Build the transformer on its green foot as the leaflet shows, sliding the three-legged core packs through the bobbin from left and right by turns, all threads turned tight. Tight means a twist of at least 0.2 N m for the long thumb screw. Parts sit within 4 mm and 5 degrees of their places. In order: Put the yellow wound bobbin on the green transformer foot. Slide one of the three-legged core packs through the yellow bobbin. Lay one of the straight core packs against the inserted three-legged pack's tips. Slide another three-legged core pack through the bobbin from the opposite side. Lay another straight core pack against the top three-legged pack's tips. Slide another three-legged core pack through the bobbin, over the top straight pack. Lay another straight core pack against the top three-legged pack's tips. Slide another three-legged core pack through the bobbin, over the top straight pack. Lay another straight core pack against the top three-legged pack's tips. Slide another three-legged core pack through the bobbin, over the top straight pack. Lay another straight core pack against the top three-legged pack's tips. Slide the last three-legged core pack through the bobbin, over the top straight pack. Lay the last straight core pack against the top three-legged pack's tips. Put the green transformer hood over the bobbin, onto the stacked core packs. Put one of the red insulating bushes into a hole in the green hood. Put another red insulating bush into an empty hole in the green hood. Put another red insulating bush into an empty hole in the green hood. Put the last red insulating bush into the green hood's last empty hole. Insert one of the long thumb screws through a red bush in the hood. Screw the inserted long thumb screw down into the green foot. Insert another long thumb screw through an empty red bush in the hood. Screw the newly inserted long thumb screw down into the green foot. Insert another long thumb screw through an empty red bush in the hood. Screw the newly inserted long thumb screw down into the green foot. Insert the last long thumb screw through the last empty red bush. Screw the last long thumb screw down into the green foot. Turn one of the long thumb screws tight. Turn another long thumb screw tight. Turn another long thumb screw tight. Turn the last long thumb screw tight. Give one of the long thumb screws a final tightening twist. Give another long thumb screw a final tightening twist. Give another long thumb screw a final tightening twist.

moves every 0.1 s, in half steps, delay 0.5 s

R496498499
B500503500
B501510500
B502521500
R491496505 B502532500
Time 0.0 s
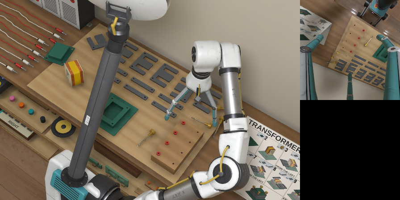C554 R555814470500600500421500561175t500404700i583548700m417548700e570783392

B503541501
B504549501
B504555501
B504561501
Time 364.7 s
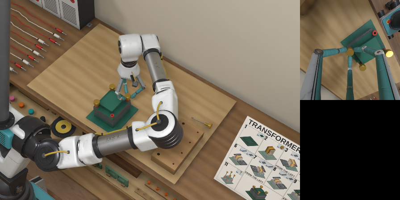C554 R499856516500600500400500499024t500482699i516510699m484509699e526788431

R497498499500350500500m499500500e507520502
R498498501502350499500t500499500
R498498501502352499500
R496496499500352500500e508520504
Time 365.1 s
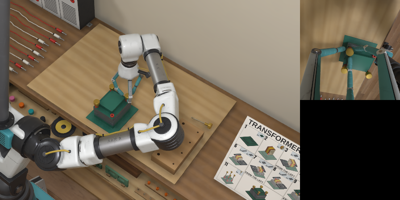C554 R499856516500600500439500421036t500476699i521512699m479512699e527791432

R496498499500350500500
R496498499500350500500
R497498499500350500500e506520500
R499498498500350500500
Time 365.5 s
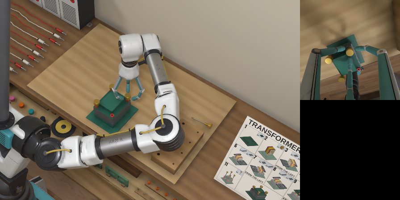C554 R499856516500600500523500403037t500475699i521513699m478512699e528795433

R497498499500350500500
R497498499500350500500t500503500i499499500m502499500e505520503
R497498499500350500500t500508500i494496500m507496500
R496498501500350500500t500501500i499499500m501500500
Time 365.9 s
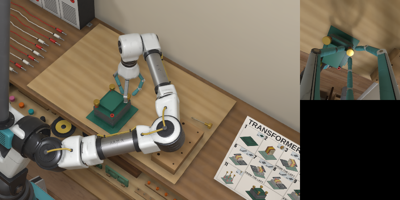C554 R498856516500600500590500457038t500474699i521513699m478512699e529798434

R496498501500350500500t500505498i493495498m507496498e504516501
R498498501500360500500t500502500i499499500m502499500
R497496499500400500500t500504501i497498501m503498501
Rt500497501i502502501m502499501
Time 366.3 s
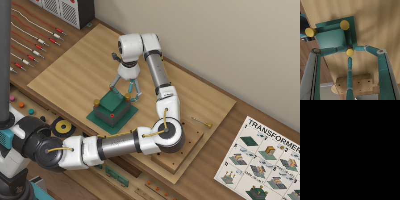C554 R499856516500600500590500544035t500476699i521512699m479512699e530800434

Rt500501500i499499500m501499500
Rt500508497i491495496m509495496
Rt500515495i483490493m517491493
Ri483490493m517491493
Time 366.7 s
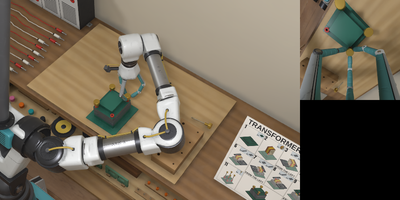C554 R499856516500600500525500597024t500481699i516509699m484509699e531803435

Rt500509497i487493495m513493495
hold
Ri486492495m514493495
hold
